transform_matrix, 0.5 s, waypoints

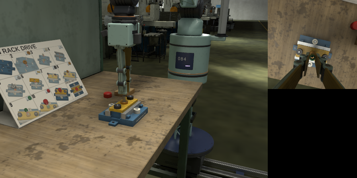R 1019 -25 120, 0 0 -100, -100 -9 0, 21. Base. Camera 1848 387 401, -87 -39 -30, -41 91 1
matrix: 0.093 -0.996 0.003 1.019 -0.996 -0.093 0.000 -0.025 0.001 -0.003 -1.000 0.120; gripper: 0.021
base: 0.000 0.000 0.000

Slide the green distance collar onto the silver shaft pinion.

matrix: 0.093 -0.996 0.002 1.019 -0.996 -0.093 0.000 -0.025 0.000 -0.002 -1.000 0.116; gripper: 0.011
